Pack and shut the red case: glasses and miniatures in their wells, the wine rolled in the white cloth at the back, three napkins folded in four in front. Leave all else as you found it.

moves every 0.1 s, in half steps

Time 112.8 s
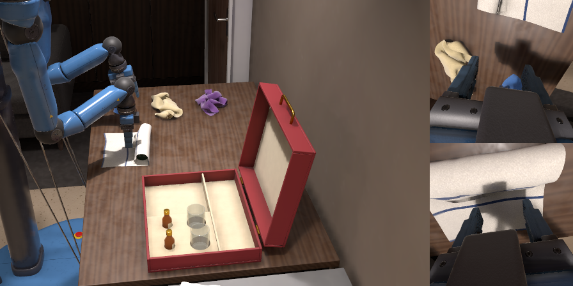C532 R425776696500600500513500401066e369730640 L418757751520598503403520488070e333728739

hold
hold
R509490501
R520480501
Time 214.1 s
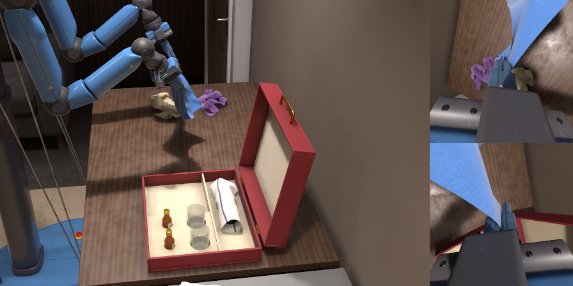C532 R480711681553578533582442505006e381702640 L465711749548586485414543473002e370702745

L498504505504508500500
R499496496498498501500
R499498496
L499500503503498501500
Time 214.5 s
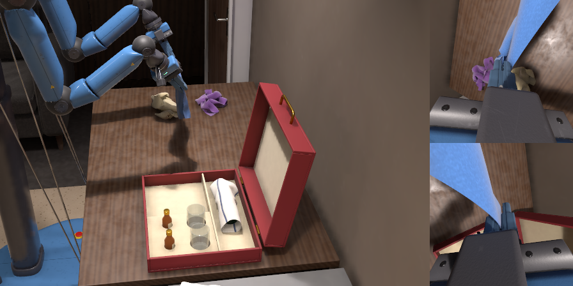C532 R480711681552579532582443507006e382702641 L465711749547587484413543476002e370702746

hold
hold
hold
hold
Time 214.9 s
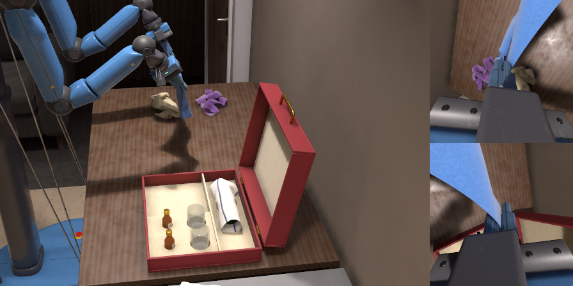C532 R480711681552579532582443507006e382702641 L465711749547587484413543476002e370702746

hold
hold
hold
hold
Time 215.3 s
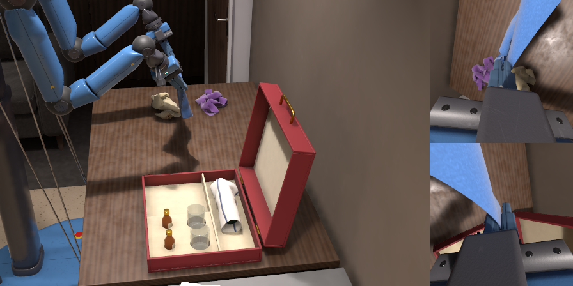C532 R480711681552579532582443507006e382702641 L465711749547587484413543476002e370702746

hold
hold
hold
hold
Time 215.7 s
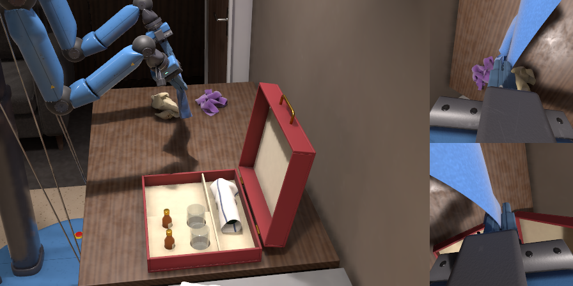C532 R480711681552579532582443507006e382702641 L465711749547587484413543476002e370702746

hold
hold
hold
hold
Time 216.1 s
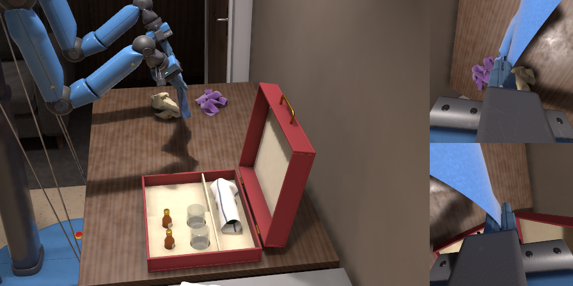C532 R480711681552579532582443507006e382702641 L465711749547587484413543476002e370702746

R504512499499500503500 L504512505505500502500
R506526500494500507500 L508526505508500505500
R506538500488498509500 L508538505509500507500
R501544497487496510500 L502546506512502508500
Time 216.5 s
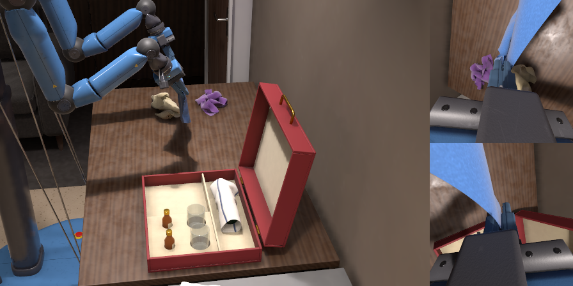C532 R481717681548583528584448512006e384702641 L467717750544589488411541479002e371701745

R485544495491498510500 L486546503512502508500
R469540493493500509500 L471540498507500508500
R456538491493500509500 L457536495505500509500
R451536489494498507500 L450534494505500509500
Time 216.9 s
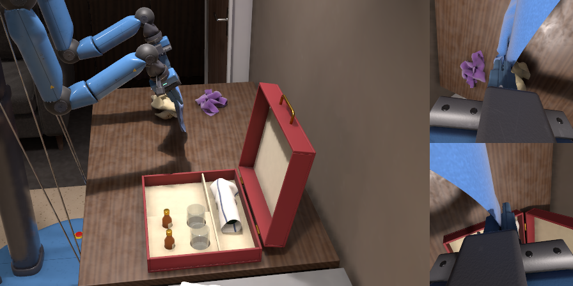C532 R476725681542588523587454516006e381702641 L462725749539592492409537482002e366703744

R450536487494498507500 L450534494505500507500
R451536489493500509500 L450536494505502507500
R453536490493500509500 L450536494505502509500
R453536490495498508500 L451534495505500509500
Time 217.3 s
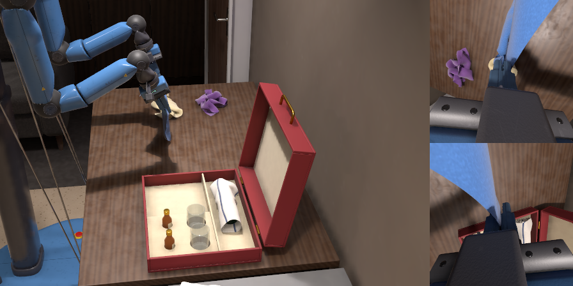C532 R464733678536591519590460520006e373703638 L450734747533594494406532484002e356704742

R449532490495498508500 L450530494505500509500
R446528489494498507500 L446528493505500507500
R444522489496498506500 L444524494505500507500
R443520490496498506500 L443518492503500507500
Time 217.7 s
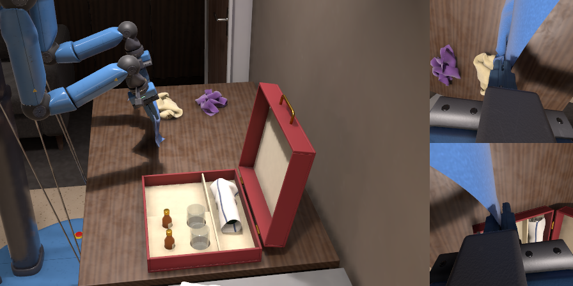C532 R454739677532593516591465523006e365704635 L440739745529596496405528486002e346704741

R443520490496498506500 L441518493502500506500
R443520490497498508500 L442518495504500505500
R443518490497498508500 L444518494504500505500
R443518490496498506500 L443518492502500506500
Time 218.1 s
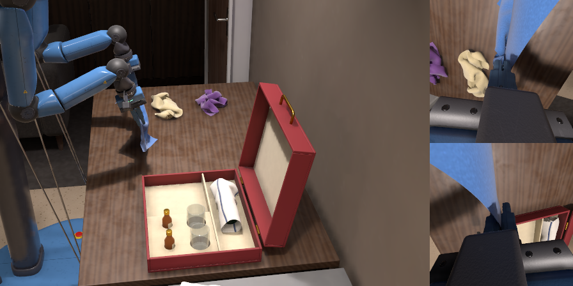C532 R441743675527595513592470525006e356703630 L428743743525597498404525487002e335703741

R443520490496498506500 L441518493503500507500
R444518489496498506500 L444516494
R456514491496500506500 L455514496502500506500
R470510494 L469510497
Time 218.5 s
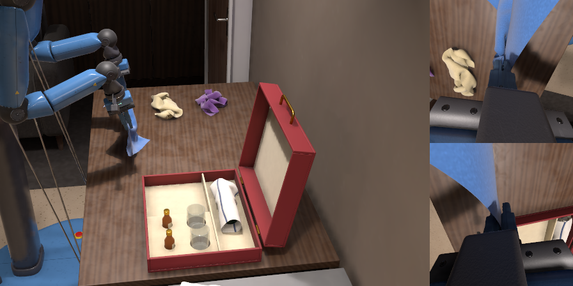C532 R429746673523597510593475527006e350702625 L416747741521598498403520488002e325700741

R486506497499500503500 L485504499
hold
R499502498
hold
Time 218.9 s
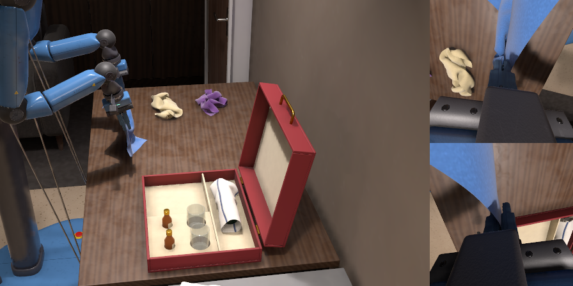C532 R429747673522597510593476528006e349702625 L415747741521598498403520488002e323700742

hold
R497504499 L498504501
R497516499e497516499 L498516501e500516500
R499532498e497534499 L499532503e500534500
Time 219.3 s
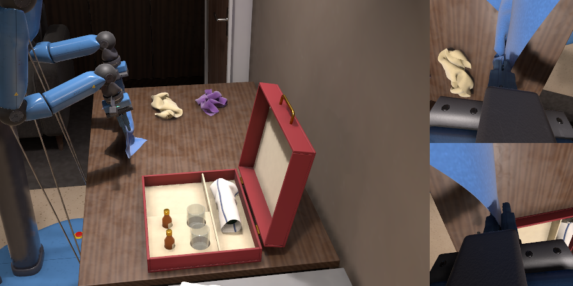C532 R428750673522597510593476528006e349703625 L414750741520598498403520488002e323701742

R499544498e497542499 L499544503e500542500
R500552500e497540499 L501552502e498540501
R499548498e497540499 L501548502e500540500
R499542498e497540499 L499540503e500540500
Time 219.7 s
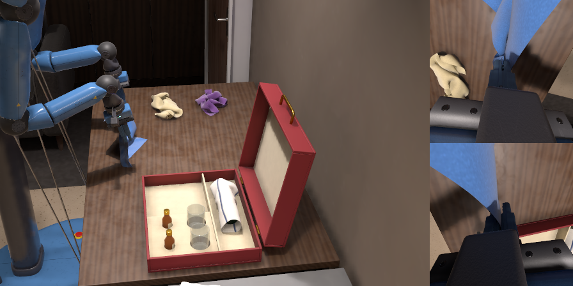C532 R428760673522597510593476528006e348712624 L415760741521598498403520488002e323710742

R499538498e497540499 L497538503e500540500
R499540498e497540499 L499540503e500540500
R500538500e497540499 L499538503e501540502
R500530500e500540500 L499528503e501540502
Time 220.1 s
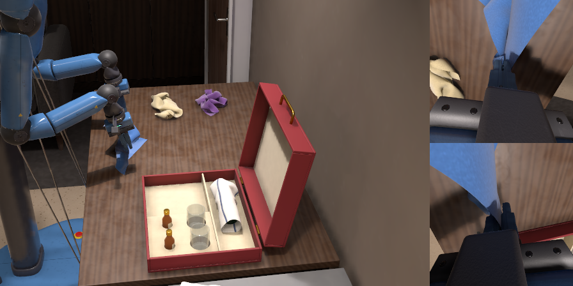C532 R428768673522597510593476528006e348721625 L414769741521598498403520488002e323719742

R499514498e500526500 L499512503e501526502
hold
hold
hold
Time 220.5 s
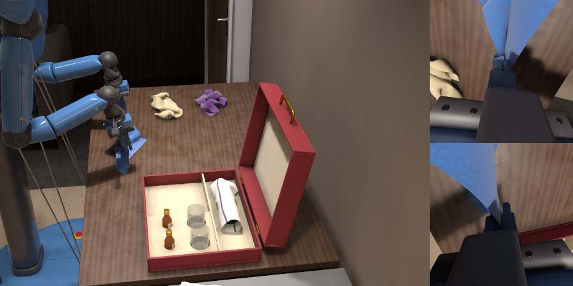C532 R428769673522597510593476528006e349724625 L414769741521598498403520488002e323722742

hold
hold
hold
hold
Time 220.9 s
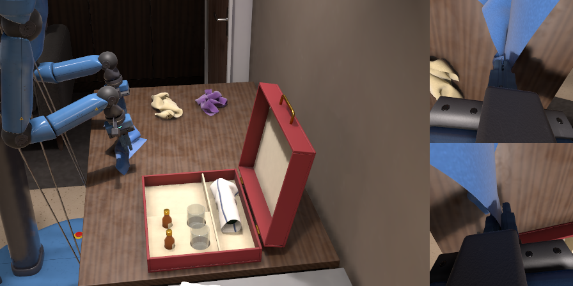C532 R428769673522597510593476528006e349724625 L415769741521598498403520488002e323722742

hold
hold
hold
hold
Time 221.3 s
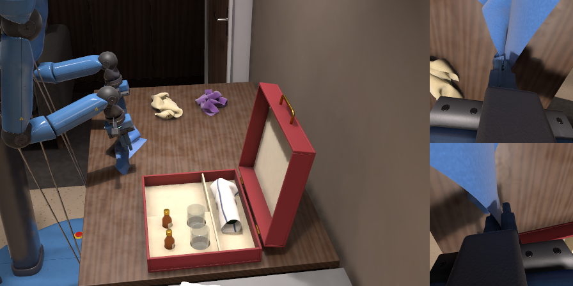C532 R428769673522597510593476528006e349724625 L414769741521598498403520488002e323722742

hold
hold
hold
hold
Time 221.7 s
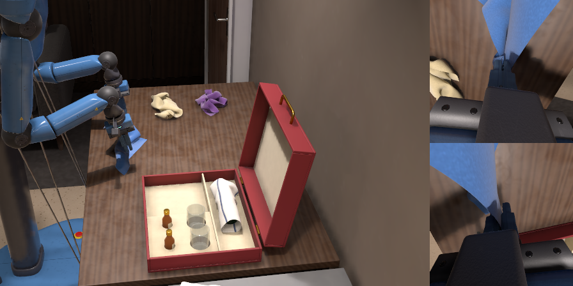C532 R428769673522597510593476528006e349724625 L415769741521598498403520488002e323722742

hold
hold
R500510500500500500509
R500520500500500500524
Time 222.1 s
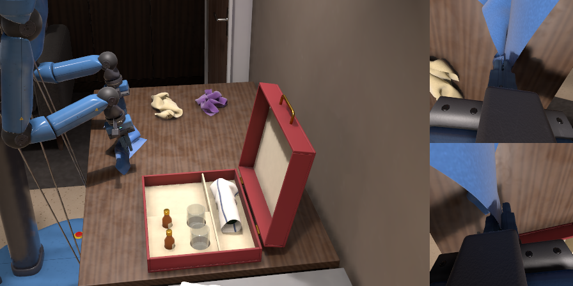C532 R428771673522597509593476528006e349724625 L414769741521598498403520488002e323722742

R499526498
R499526498502500499530
R497520499
R498512501
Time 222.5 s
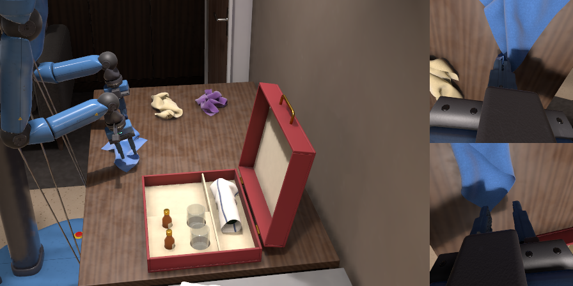C532 R428775673522597510593476528036e348724624 L414769741520598499403520488002e323722742

R500506500
hold
hold
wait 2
R501484502 L495496504
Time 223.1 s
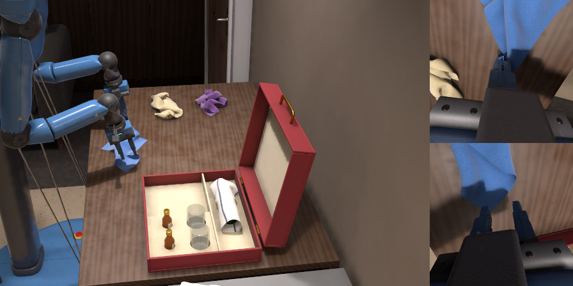C532 R428776673523597510593475528036e348724624 L414769741520598499403520487002e323722742

R503464501 L488492509
R505448502 L484488513
R505442507 L481484516
R507452519497498503500 L481484516
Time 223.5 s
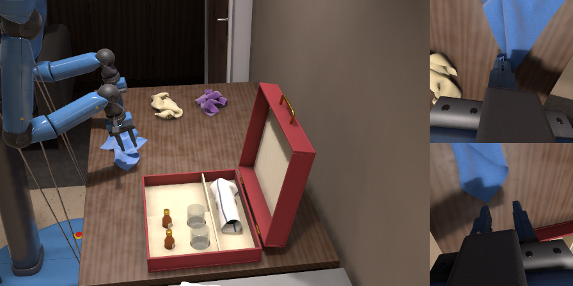C532 R429766673523597510593475528036e350725625 L411767744520598499403520487002e320721740

R510472532496498506500 L484488515
R512492549495496510500 L490492513
R515506561495494510500 L494494511
R517512566495494510500 L493494509
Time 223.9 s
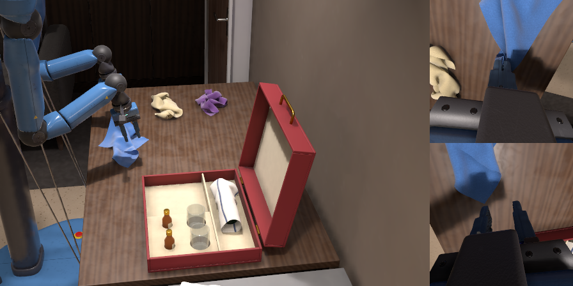C532 R431762681517598508593481531036e361726632 L409765746521598499403520487002e318721738

R515514567494494511500 L491494510
R513512566495494510500 L491494510
R513512566496494512500 L493494509
R515512565496494512500 L493494509
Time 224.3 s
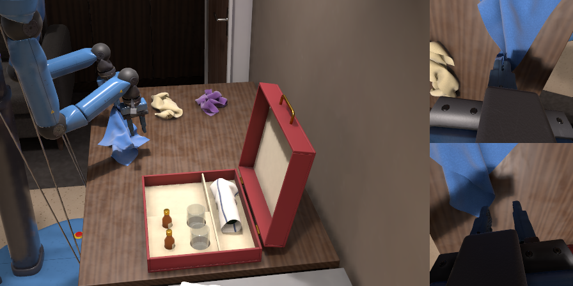C532 R435766696509599504593490536036e373726643 L407764749520598499403520487002e317720736

R516512564495494510500 L493494509
R515512565495494510500 L491494510
R514512563495494510500 L491494510
R511508550497494508500 L495496508
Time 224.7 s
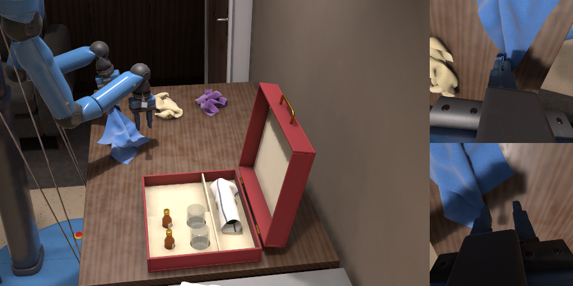C532 R438769712499600500591501541036e384722655 L405762751520598499403520487002e316720734

R507504534498496505500 L496498506
R505502518
hold
hold
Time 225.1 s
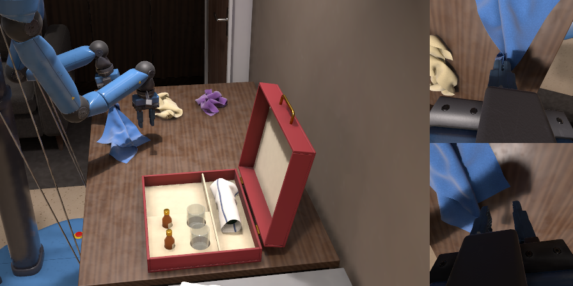C532 R440770717497600498590504542036e388720660 L404762752520598499403520487002e316719733

hold
R501506502500506500500 L500498500
R501516504500514500500
R502522506500520500500
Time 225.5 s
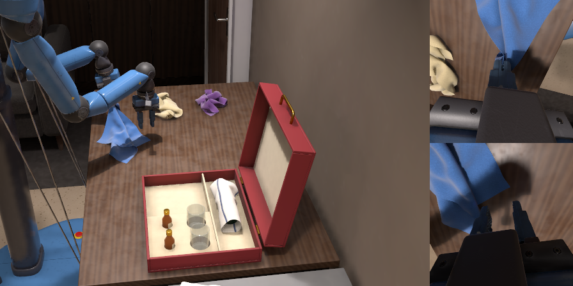C532 R440771717497600499593503538036e388720660 L404762752520598499403520487002e316719733

R502528506500526500500
R503530507500528500500
R503530507500528500500
R503528507502528499500
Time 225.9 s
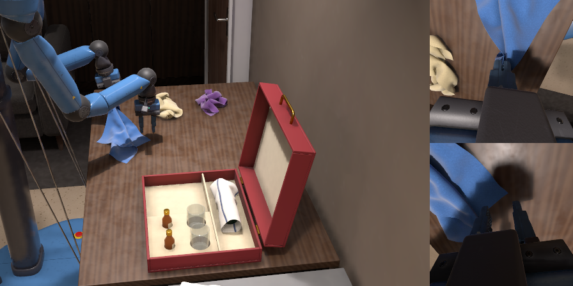C532 R440778719496600499598504518036e388719661 L404762752520598499403520487002e316719733

R503530507502526499500
R505532507500526500500
R505532507500524500500
R501528504
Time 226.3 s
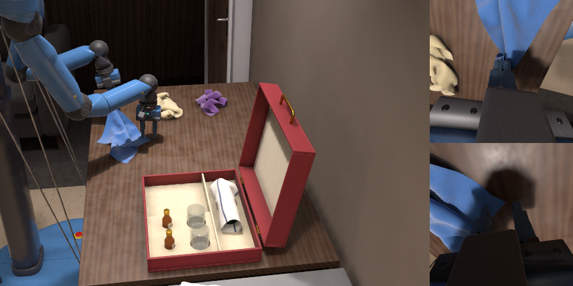C532 R441785720496600500600504498036e390719662 L404762752520598499403520487002e316719733

R498522501500504500500
R498512501
R500504500
hold
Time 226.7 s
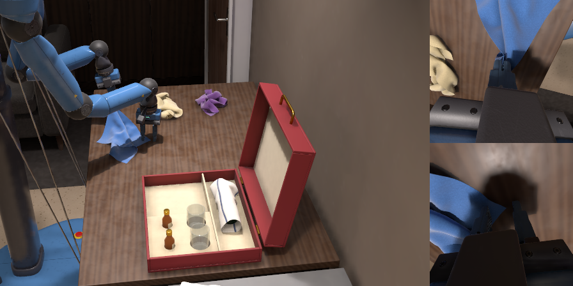C532 R441788721496600500600504497036e390718662 L404762752520598499403520487002e316719733

hold
R500502500
R500506500
R500508500
R500508500
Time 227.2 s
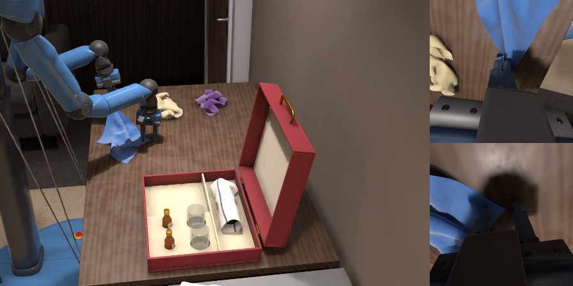C532 R441789721496600500600504497036e390718662 L404762752520598499403520487002e316719733

hold
hold
R500506500
hold
R500506500500500500496
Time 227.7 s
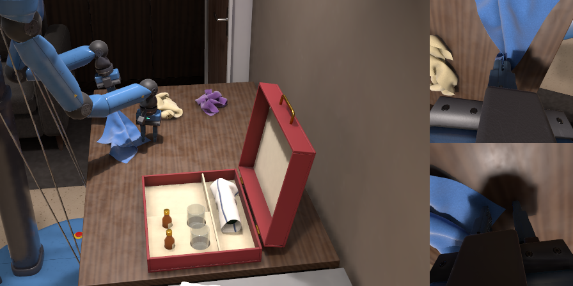C532 R441789721497600500600503497036e390718662 L404762752520598499403520487002e316719733

R498506501
hold
R499508498501500502500
R499508498501500502495
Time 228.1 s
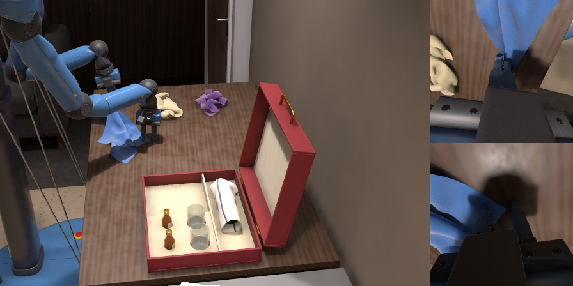C532 R441789721497600501600503497028e390718662 L404762752520598499403520487002e316719733

R497508499
R496508500500500500495
hold
hold
R497508499
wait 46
R497508499500500500494
hold
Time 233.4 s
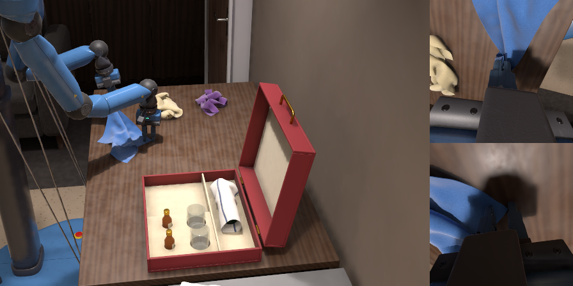C532 R441789721497600501600503497023e390718662 L404762752520598499403520487002e316719733

R495508498
hold
hold
R499508498
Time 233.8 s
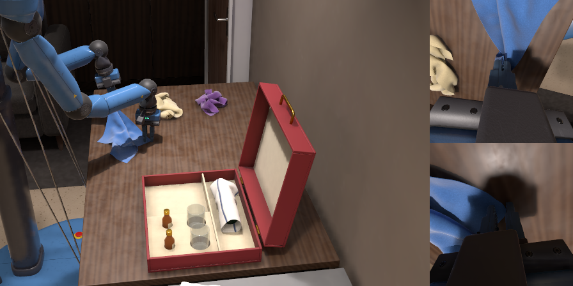C532 R441789721497600501600503497017e389719662 L404762752521598499403520487002e316719733

R499508498500500500496
hold
R499508498500500500496
R497508499
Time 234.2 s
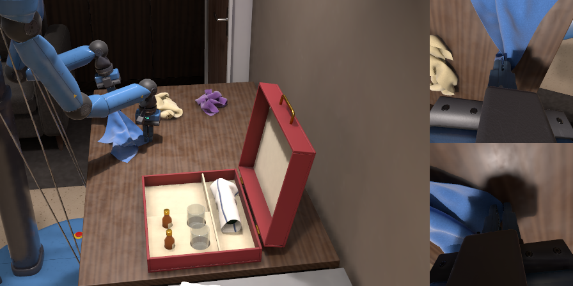C532 R440789721497600501600503497009e389719662 L404762752521598499403520487002e316719733

R497508499500500500497
hold
R497508497500500500495
hold
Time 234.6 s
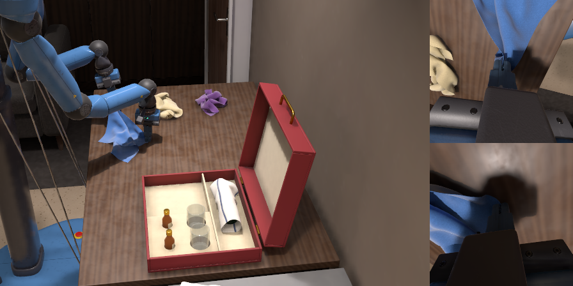C532 R440789721497600501600503497001e389719662 L404762752520598499403520487002e316719733

hold
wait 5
R498500494
R500492494
R504482494 L500500500
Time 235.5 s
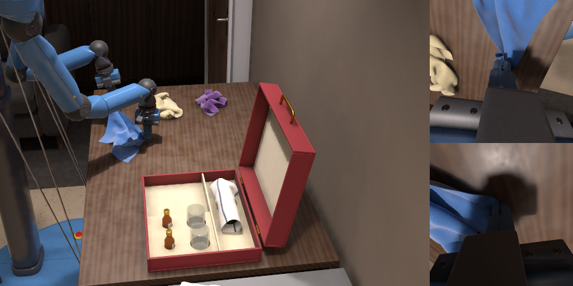C532 R440789720497600501600503497001e389719661 L404762752520598499403520487002e316720733

R506472493
R504468494
R504470494
R504478494
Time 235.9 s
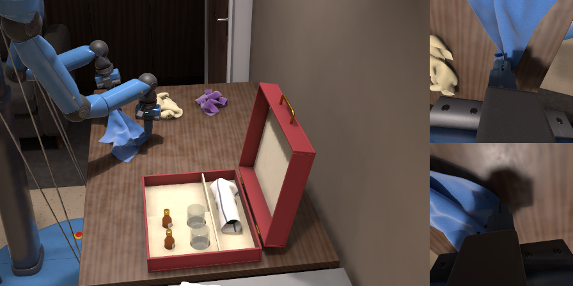C532 R441782719497600501600503497001e388720660 L404762752520598499403520487002e316719733

R503486497
R502492499
hold
hold
hold
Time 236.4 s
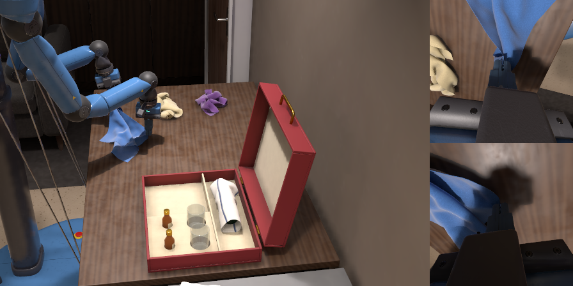C532 R442780719497600501600503497001e389719660 L404762752520598499403520487002e316719733

R499496498 L500496500
R500482500e501482502 L500482500e500484500
R500466500e501464502 L500466500e500464500
R500454500e501456502 L500454500e501456502
